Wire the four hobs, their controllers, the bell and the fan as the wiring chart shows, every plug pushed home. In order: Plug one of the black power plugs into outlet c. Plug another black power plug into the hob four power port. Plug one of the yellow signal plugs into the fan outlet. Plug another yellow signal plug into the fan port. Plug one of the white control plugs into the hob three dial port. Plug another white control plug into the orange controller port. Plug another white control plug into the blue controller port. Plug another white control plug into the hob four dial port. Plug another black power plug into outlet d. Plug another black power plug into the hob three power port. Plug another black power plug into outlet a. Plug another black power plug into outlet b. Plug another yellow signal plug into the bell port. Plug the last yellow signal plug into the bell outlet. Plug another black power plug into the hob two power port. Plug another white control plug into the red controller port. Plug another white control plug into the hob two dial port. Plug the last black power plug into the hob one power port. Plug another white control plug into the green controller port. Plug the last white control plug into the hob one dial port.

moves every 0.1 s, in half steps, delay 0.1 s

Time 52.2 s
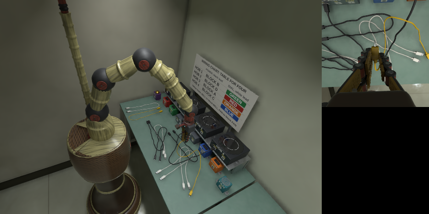C541 R554736436504600502544500410015e482587429

R495592569
R513594567
R530594560502500498500
R540594553
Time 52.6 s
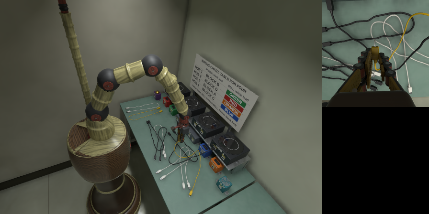C541 R552757451504600502544500410015e492599438

R545590545
R547580539
R551554535
R550528531
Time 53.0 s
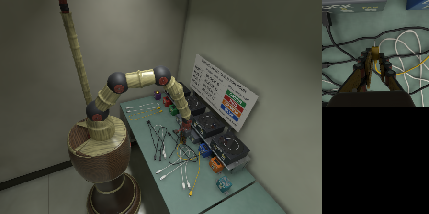C541 R561777461504600502544500410015e504618446

R544508523
R531500516
R517496507
R504496502
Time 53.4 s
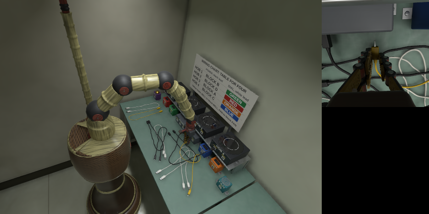C541 R571781467505600503544500410015e508625449

hold
hold
hold
hold
R502496500
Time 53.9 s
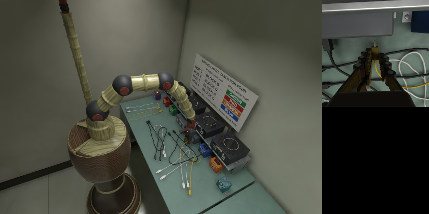C541 R571781467505600503544500410015e508626449

hold
hold
hold
R502496502500498502500
R508496503498496504500
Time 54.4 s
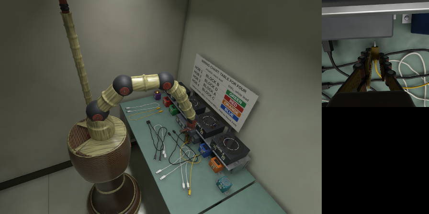C541 R571781467505600503544500410015e509626449

R517496507
R521496509
R513496507
R506496504
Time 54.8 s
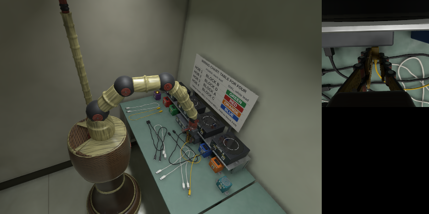C541 R574781469503600502546500411015e510628450

hold
hold
R512496505
R521496509
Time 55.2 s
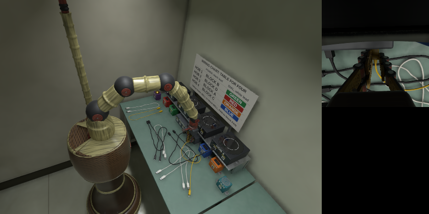C541 R575781469503600502546500411015e510628450

R521496509
hold
hold
R502496500
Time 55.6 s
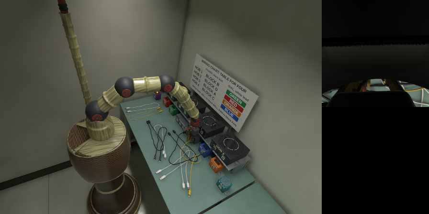C541 R577781470502600501546500411015e511630451

R496496496
R494496496
R494496496
hold
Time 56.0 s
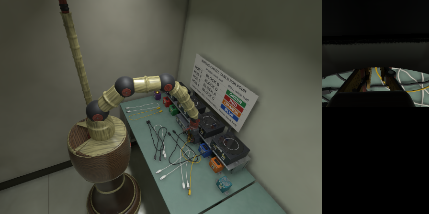C541 R577781470503600502546500411015e510629450

hold
R494496496500500500535
hold
hold
hold
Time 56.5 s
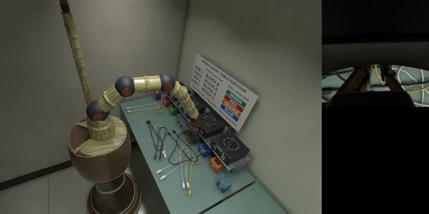C541 R577781470504600502546500411015e510629450

hold
hold
hold
hold
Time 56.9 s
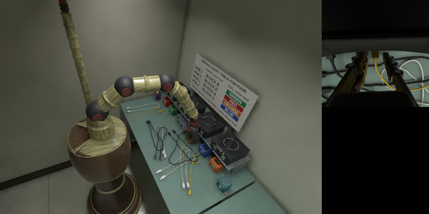C541 R576781469503600502546500411044e510629450

hold
hold
R498486498
R498470498500502500500
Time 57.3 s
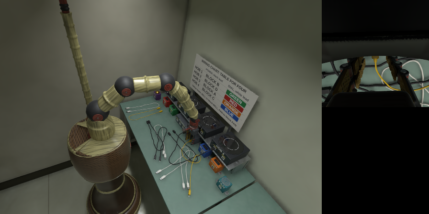C541 R576781470503600502546500411050e510629450

R495444492500510500500
R491420481500522500500
R485412459502534500500
R481420435502544500500
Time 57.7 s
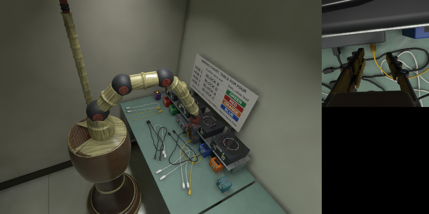C541 R575766466504600502532500405050e505616447

R478438417500550502500
R477456407500554502500
R479470403500558502500
R481480401498560502500
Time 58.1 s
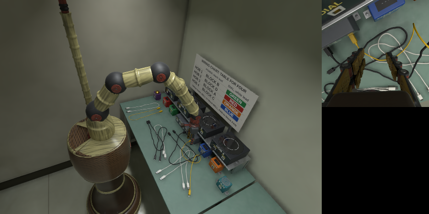C541 R570756447505600501493501400050e500606436

R483486403498560500500
R481492405498562500500
R483496405498562500500
R483500405498562500500
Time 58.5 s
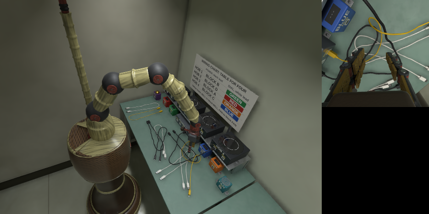C541 R567754427504600498450501413050e498603426

R485504407500562500500
R487506407500562500500
R489508407498562500500
R489512405498562500500
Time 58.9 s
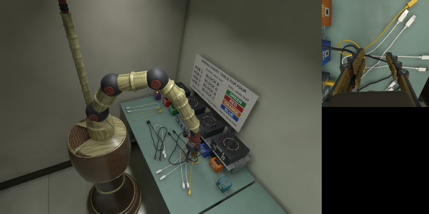C541 R565756407503600497417501445050e498604415

R491516404498560500500
R491518402498556500500
R493524402498552500500
R497530404498550500500
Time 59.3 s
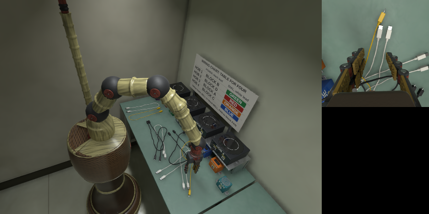C541 R563761386501600496401500484050e499609404

R500534414498542500500
R501538430498532498500
R499536452498520498500
R498532476498512500500
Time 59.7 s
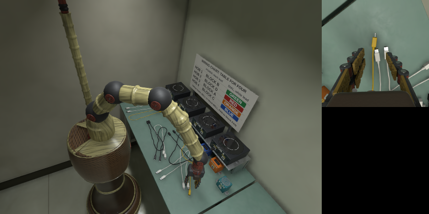C541 R564769370499600496400500510050e502617394

R499520492498506500500
hold
hold
R496496502
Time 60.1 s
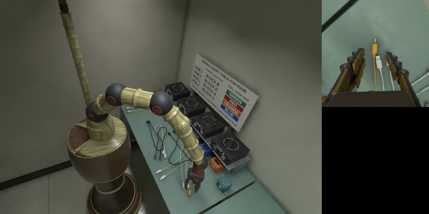C541 R564772369499600495401500512050e503620393

hold
hold
hold
R498496504
hold
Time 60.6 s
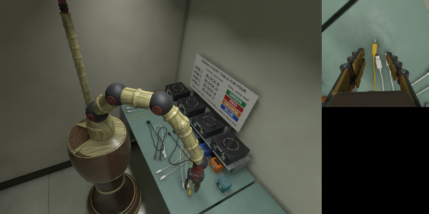C541 R564773369499600495401500512050e503620393

hold
hold
R498504500500506500480
R498516500500512500500
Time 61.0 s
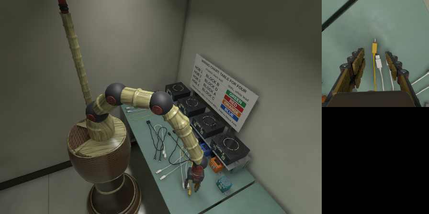C541 R564773369499600495401500514050e503621393

R500530502498516500500
R502538502498516498500
R498540502500510498500
R498534500500504498500
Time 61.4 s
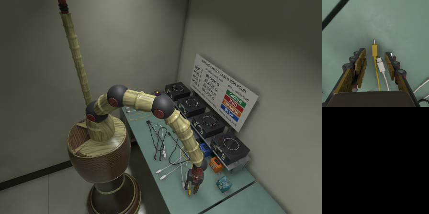C541 R564781369498600495403500524035e506627393

R498524500
R498516500
hold
R498498500
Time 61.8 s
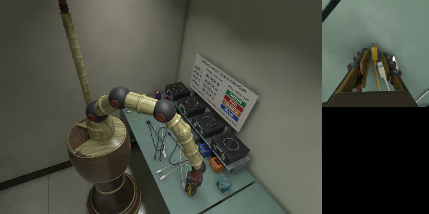C541 R564786369499600495403500524030e507630392

hold
hold
R498498500500500500470
hold
hold
